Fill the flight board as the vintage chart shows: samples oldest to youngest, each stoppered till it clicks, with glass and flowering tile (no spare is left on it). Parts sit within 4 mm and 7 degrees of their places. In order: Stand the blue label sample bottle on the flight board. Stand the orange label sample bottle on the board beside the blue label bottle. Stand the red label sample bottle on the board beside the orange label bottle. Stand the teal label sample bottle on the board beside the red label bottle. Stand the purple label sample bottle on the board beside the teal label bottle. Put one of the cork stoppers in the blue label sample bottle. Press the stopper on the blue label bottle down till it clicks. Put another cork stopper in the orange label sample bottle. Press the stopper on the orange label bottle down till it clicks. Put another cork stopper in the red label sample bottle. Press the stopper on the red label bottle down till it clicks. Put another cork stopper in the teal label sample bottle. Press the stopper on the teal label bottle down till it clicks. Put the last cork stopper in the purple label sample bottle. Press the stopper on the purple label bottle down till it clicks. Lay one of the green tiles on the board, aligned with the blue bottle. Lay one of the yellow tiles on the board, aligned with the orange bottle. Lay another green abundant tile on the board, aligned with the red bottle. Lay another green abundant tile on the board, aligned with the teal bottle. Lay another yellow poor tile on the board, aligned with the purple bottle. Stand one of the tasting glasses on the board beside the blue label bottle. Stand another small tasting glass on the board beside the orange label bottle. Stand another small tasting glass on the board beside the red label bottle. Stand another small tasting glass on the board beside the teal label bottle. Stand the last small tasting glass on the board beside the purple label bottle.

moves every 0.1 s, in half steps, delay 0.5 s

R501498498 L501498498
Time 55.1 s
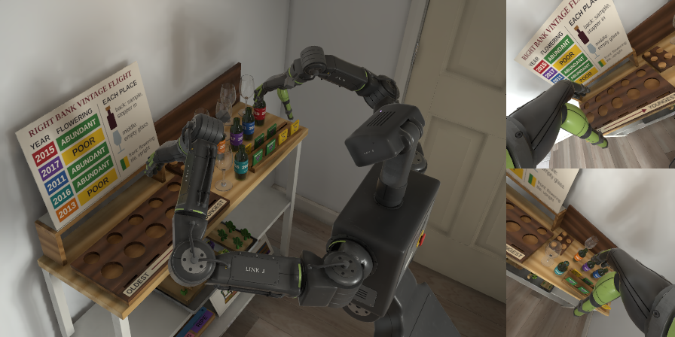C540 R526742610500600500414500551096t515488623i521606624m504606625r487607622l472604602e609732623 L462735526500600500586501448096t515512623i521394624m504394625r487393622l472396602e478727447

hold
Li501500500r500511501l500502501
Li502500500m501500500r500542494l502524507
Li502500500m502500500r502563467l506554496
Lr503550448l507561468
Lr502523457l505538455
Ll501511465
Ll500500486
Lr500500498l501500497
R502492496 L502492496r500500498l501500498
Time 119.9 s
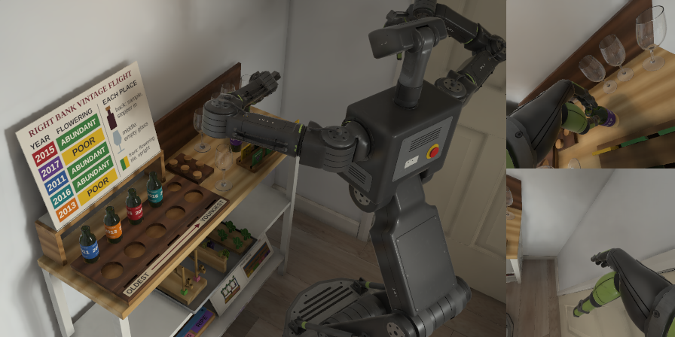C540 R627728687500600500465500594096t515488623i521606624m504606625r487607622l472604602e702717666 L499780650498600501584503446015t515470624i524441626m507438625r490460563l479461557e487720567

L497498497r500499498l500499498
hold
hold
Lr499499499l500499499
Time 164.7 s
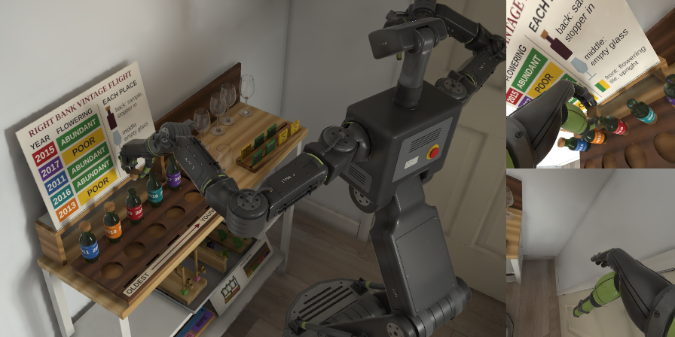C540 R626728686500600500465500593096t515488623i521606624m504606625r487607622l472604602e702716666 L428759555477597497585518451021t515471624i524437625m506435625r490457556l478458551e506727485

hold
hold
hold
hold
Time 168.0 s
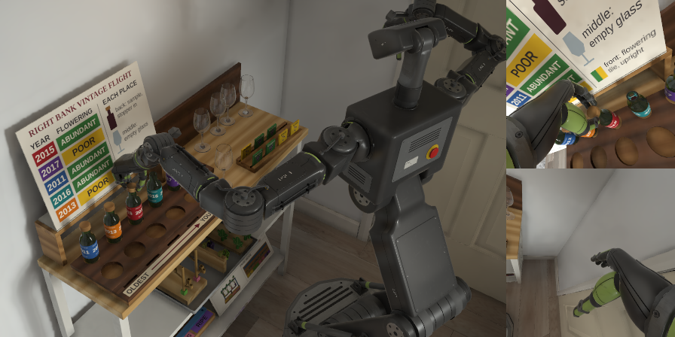C540 R626728686500600500465500594096t515488623i521606624m504606625r487607622l472604602e702717666 L427768554494600502588506453024t515473624i524435625m506433626r490457556l478458550e504727487

Lr500501506l501501503
Lt500494500i500505500m500506500r500501507l501501505
Lt500490500r500500505
Lt500496500i500505500m500506500
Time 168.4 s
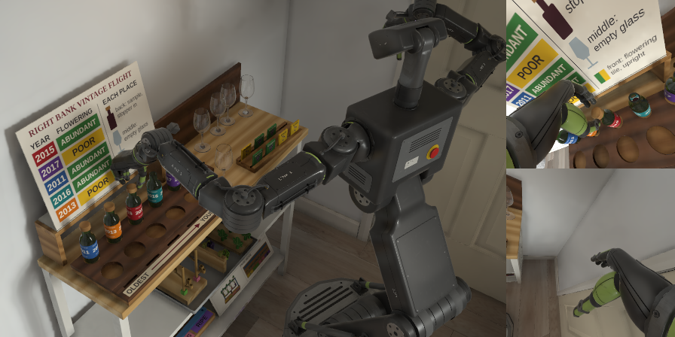C540 R626728686500600500465500594096t515488623i521606624m504606625r487607622l472604602e702717666 L427765553497600502588503453031t515476624i524430625m506430626r490459558l478458552e504726488

Lt500496500i500505500m500506500l500500501
Lt500501500i499501500m500501500
Lt501489497i499505498m500505497r500500499l500500499
Lt500498500i500502500m500501500r500499500l500500501
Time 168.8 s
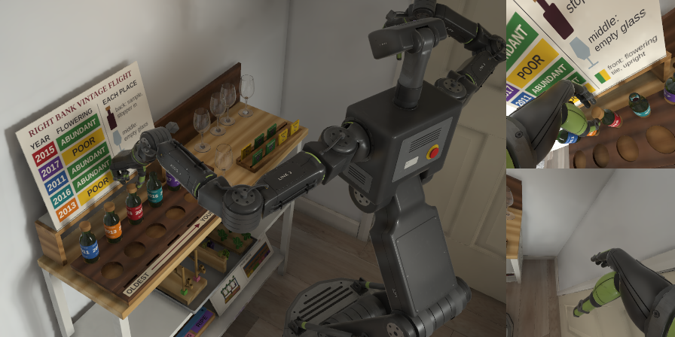C540 R626728686500600500465500594096t515488623i521606624m504606625r487607622l472604602e702717666 L427765553497600502588503453023t515472624i524434625m506434626r490460566l479461558e503726488

Lt501491497i499505499m500506498r500500499l500500499
Lt502483493i499509497m499510496r500500497l500500498
Lt500504501i500499500m500499500r500501500l501500500
Lt500500501i500500501m500500501r500500499l501500500
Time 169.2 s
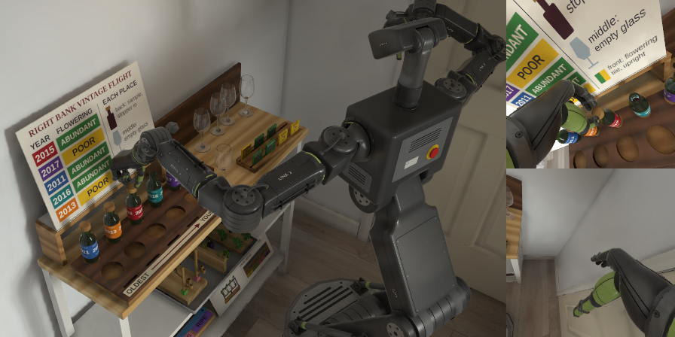C540 R626728686500600500465500594096t515488623i521606624m504606625r487607622l472604602e702717666 L427765553497600501588503453014t515467624i523438625m506438625r490460566l479461559e504726488

L502500501t500500501i500501500m500499501r500500497l501500497
L502502501t499506502i501498501m500497502r500500501l500500501
L502506501i501497501
L502512501r500500502
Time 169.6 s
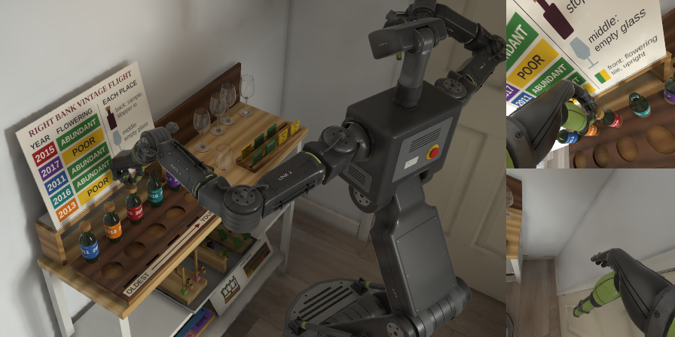C540 R626728686500600500465500594096t515488623i521606624m504606625r487607622l472604602e702717666 L427765553497600501588503453000t516456620i523444623m506446622r490460564l479461558e504726488

L503514499r500499501
L504518500
L505524498m501498501
L503528497
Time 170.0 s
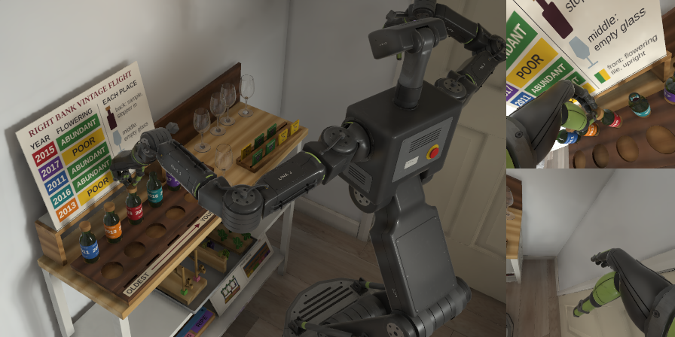C540 R626728686500600500465500593096t515488623i521606624m504606625r487607622l472604602e702717666 L427766553497600502588503453008t515464624i524441625m506441625r490460565l479461559e504726488

L502530496m501497502
L502532496m501496503
hold
hold
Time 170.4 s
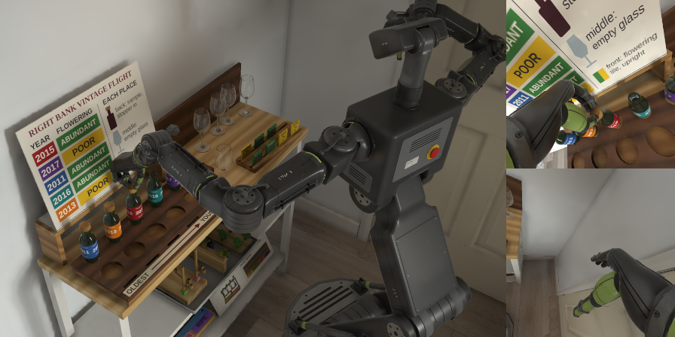C540 R627728686500600500465500593096t515488623i521606624m504606625r487607622l472604602e702717666 L427767554496600502588505453011t515467624i524440625m506442624r490460566l479461559e504726487

L503522497m500495504
L503514497i499499500m500495505
L501504498
L503494499m501495505
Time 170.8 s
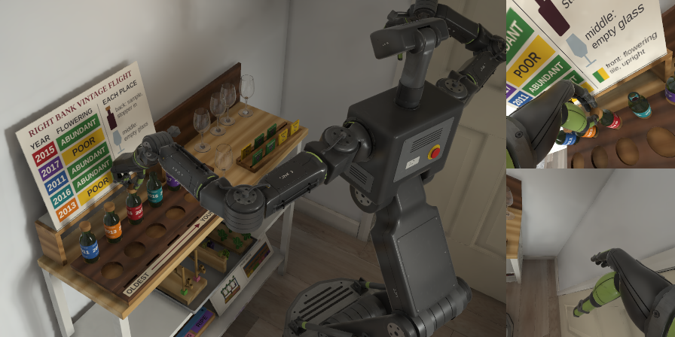C540 R627728686500600500465500593096t515488623i521606624m504606625r487607622l472604602e702717666 L426767554495600503588506453011t515467624i524440625m506441623r490460566l479461559e504726487

L503490499
L502486501i501501500
L506476502m500498500
L513468505t500505500i500495500m499497497
